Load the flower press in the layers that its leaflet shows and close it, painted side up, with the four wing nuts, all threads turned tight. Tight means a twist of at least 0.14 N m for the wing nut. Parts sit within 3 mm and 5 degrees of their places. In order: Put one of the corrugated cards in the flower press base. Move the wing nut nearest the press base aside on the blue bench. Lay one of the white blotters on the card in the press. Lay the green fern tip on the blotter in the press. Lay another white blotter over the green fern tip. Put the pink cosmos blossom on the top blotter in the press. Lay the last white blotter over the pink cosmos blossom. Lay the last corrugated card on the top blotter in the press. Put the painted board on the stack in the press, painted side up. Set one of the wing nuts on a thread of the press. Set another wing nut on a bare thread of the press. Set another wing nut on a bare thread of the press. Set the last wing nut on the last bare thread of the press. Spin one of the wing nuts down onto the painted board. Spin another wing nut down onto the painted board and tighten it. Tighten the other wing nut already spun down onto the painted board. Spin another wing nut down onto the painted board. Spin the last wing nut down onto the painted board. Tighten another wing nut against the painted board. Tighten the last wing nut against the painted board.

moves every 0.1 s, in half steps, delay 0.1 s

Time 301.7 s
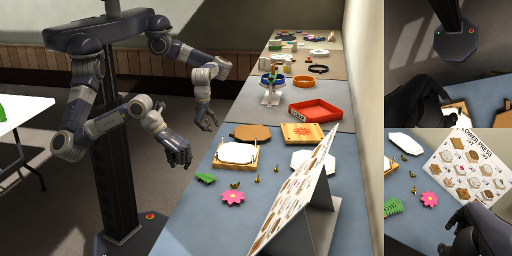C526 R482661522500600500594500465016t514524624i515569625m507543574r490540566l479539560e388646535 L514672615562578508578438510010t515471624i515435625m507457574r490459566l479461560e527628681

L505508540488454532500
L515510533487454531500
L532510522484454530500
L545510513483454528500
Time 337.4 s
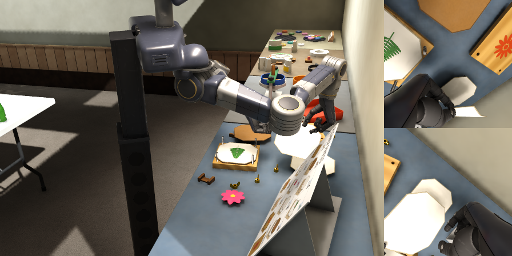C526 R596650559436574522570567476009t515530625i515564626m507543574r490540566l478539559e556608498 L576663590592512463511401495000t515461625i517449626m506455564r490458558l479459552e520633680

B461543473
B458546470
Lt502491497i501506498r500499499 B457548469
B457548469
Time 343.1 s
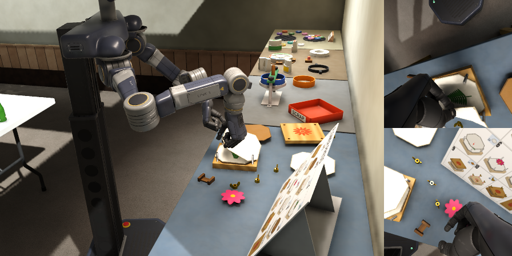C526 R520650539443574536563567460009t515530625i515564626m507543574r490540566l478539559e457606508 L527669604582553480556424532000t515463625i517450625m506455564r490458557l479459552e484646688

L498494506t500503499i499495501
L498494508t500507499i498487501m500501502r500500502l500501502
L498492508t501511499i498482499m500501505l500500503
L496494508t501507500i499487499m500500506r500502506l500500503
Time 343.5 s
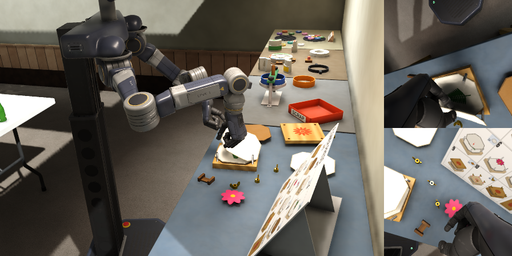C526 R520650539443574536563567460009t515530625i515564626m507543574r490540566l478539559e457606508 L527668605582553480556424532003t515468624i516444627m506456565r490458558l478459553e484646689

L490506508t500502500i499494499l500500503
L484522508500500502500t500498500i500501500m500499503r500500504
L482536506502500512500m500500502r500500502l501502503
L482546506505500522500m500500502r500500502l501502503
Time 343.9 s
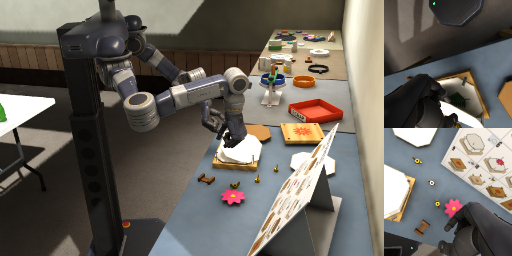C526 R520650539443574536563567460009t515530625i515564626m507543574r490540566l478539559e457606508 L525671606582554480558425532011t515472624i515435625m506456571r490459563l478459557e483647690

L484550504507500526500m500500502
L488548504507500526500r500500502
L494540504507500528500m500500502r500500501
L496532502507500526500
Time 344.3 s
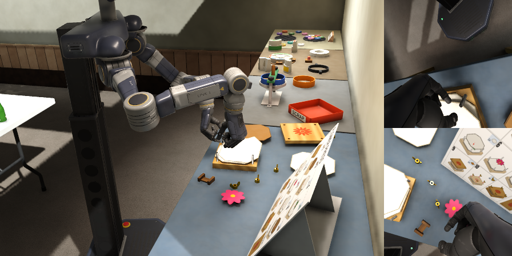C526 R520650539443574536563567460009t515530625i515564626m507543574r490540566l478539559e457606508 L522682607570570484571436528010t515471624i515436625m507456573r490460566l479461559e482649689

L494516502502500516500
L490502502
L484496502500500500500
L478492501
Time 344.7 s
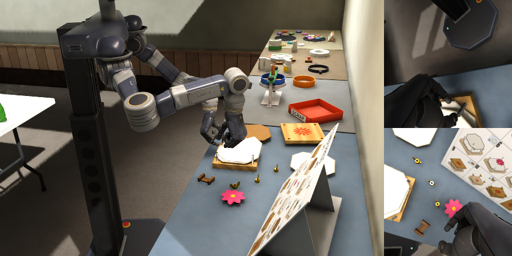C526 R520650539443574536563567460009t515530625i515564626m507543574r490540566l478539559e457606508 L520685607562577485577443527010t515471624i515436625m507456574r490460566l479461559e482648687

L472478501504500498500
L470464503510500498500
L474458503518498498500
L482460498526498495500
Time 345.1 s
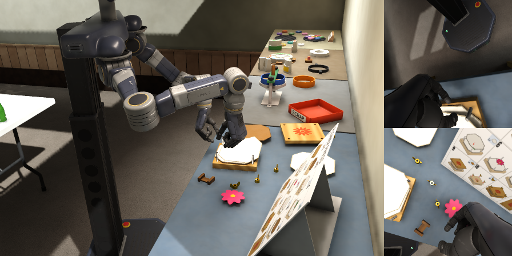C526 R520650539443574536563567460009t515530625i515564626m507543574r490540566l478539559e457606508 L515680608563577489577440524010t515471624i515436625m507456574r490460566l479461559e483647686

L486462496530498495500
L488466498528498495500
L490474498520500497500
L492484500512500498500
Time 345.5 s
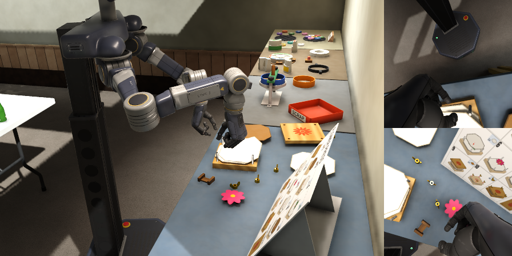C526 R520650539443574536563567460009t515530625i515564626m507543574r490540566l478539559e457606508 L512672607566575505574434512010t515471624i515436625m507456574r490460566l479461559e490640676

L496490502
L498496504502500500500
L498500502
hold
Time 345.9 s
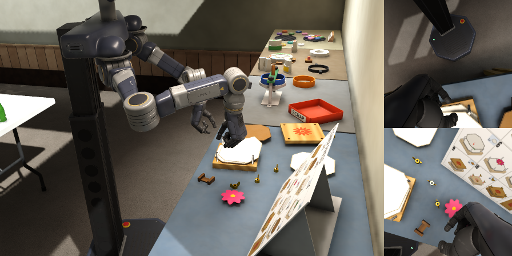C526 R520650539443574536563567460009t515530625i515564626m507543574r490540566l478539559e457606508 L512671607566575509574433509010t515471624i515436625m507456574r490460566l479461559e491637673

hold
hold
L498498504500484498500t500499500i500501500
L500498506500466498500t500494499i500505499m500500498r500500498l500499499
L502500506500454498500t500499500i500501500m500501500r500501500l500500501
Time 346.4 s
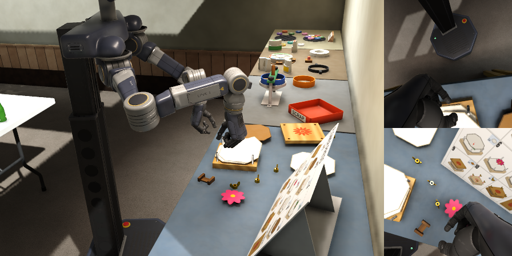C526 R520650539443574536563567460009t515530625i515564626m507543574r490540566l478539559e457606508 L512671608566574514572433515009t515471624i515436625m507456574r490460566l479461559e491638673

L504500508500446498500t500495499i500504499m500500499r500500499l500500499
L504500508502440496500t500501500i500499500m500500501r500500501l500500501
L504500508502440496500t500496499i500504499m500500499r500499499l500500499
L504498508502442496500t500496499i500504499m500500497r500500497l501500497
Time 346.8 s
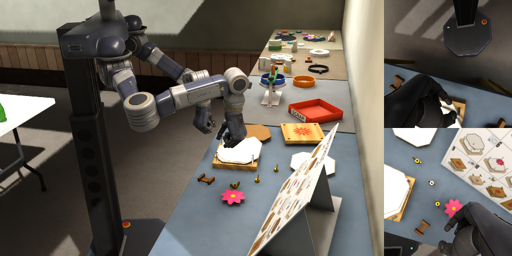C526 R520650539443574536563567460009t515530625i515564626m507543574r490540566l478539559e457606508 L513671610556573540559431542004t515467623i516439624m507456573r490460565l478461559e490638669

L504498510502442498500r500500497l501499497
L506498510502440498500t500504501i500496501m500500502r500500502l500500501
L506500512502440498500t500501501i500499501m500500502r500500502l500500502
L506500512502442498500t499505502i499496502e504494494
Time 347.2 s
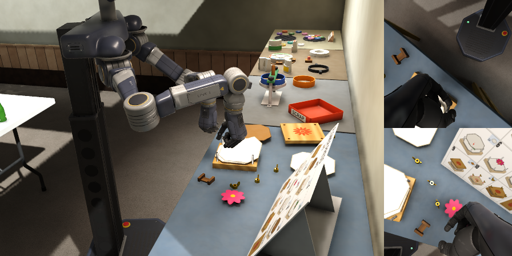C526 R520650539443574536563567460009t515530625i515564626m507543574r490540566l478539559e457606508 L513671612533571562534430562002t515466623i516440624m507457572r490460564l479461558e489638665

L506500512502442498500t500502501m499500501r500500501l500500501
L508498512502442498500
L508498512502442498500i500499500
L508498514502440498500
